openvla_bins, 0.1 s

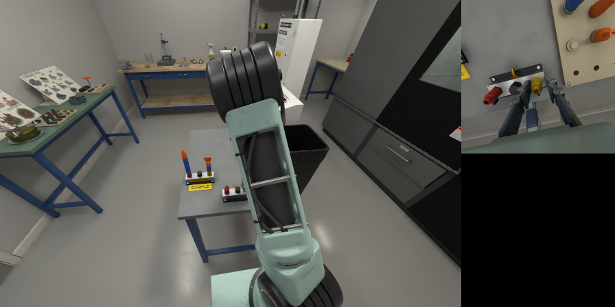R 92 164 752, 1 75 66, 99 -8 8, 36. Base. Camera 662, 0 -75 -67

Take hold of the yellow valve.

127 121 122 128 110 111 67 128 128 128
